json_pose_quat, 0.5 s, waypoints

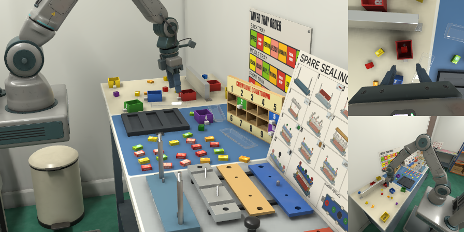R 559 109 55, 12 2 -99, 14 -99 0, 54. Base. Camera 205 -1472 558, 20 91 -36, 97 -22 -3
{"arm": {"position": [0.559, 0.109, 0.055], "rotation": [0.004, -0.995, -0.071, -0.063], "gripper": 0.054}, "base": [0.000, 0.000, 0.000]}

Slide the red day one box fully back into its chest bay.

{"arm": {"position": [0.559, 0.110, 0.055], "gripper": 0.057}}
